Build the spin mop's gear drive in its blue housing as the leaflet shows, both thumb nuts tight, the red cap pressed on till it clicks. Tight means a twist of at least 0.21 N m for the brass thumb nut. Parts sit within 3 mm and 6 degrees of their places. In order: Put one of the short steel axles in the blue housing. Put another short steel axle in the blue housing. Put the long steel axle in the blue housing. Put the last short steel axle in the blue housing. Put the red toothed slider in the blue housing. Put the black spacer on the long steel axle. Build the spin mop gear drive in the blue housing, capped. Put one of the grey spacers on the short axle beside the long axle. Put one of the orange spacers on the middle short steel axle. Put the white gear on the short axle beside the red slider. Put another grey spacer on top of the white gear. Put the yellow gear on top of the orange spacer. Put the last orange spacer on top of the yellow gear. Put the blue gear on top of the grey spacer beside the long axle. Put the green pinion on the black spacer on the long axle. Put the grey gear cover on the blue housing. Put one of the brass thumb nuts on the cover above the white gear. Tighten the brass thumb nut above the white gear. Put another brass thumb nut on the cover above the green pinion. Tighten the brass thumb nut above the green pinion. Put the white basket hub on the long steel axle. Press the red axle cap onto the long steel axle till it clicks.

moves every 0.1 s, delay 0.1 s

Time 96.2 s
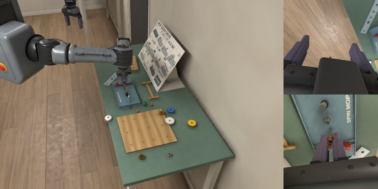C540 R473743567500600500404500472014e480648500 L389671633500600500590500457094e317594611

R500503500
R500504500
R500504500
R500503500
hold
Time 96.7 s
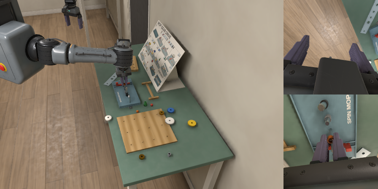C540 R473745567500600500404500472014e479649500 L389671632500600500590500457094e317594611

hold
hold
R500505499
R500511499
R500517500
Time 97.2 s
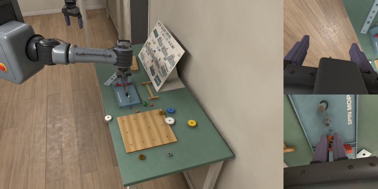C540 R473748567500600500404500472014e479650500 L389671632500600500590500457094e317594611

R500520501
R500517500
R500511500
R500506500
R500503500500500500510
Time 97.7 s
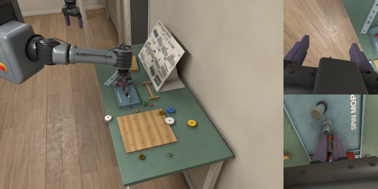C540 R473755567500600500404500472014e479653502 L389671632500600500590500457094e317594611

hold
hold
hold
hold
hold
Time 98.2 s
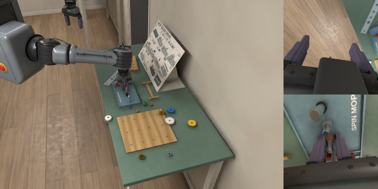C540 R473756567500600500404500472024e479653502 L389671632500600500590500457094e317594611

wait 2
R500491500
R500479500
R501465500
R501455498500500500540e503481490
R506452491500499500540e503479484
